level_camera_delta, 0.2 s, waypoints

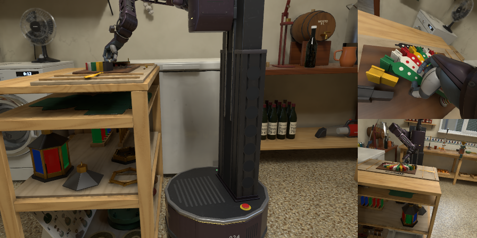R -320 62 1216, -14 98 -15, -76 0 66, 13, tips 14 21 91, 15 56 91, 6 37 57, -8 35 51, -18 34 47. Base. Camera 944, -1 27 96, 100 2 0

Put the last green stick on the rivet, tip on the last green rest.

R500500500500500500512t499492501i499509500m500500502r500499502l500500501 B500500500
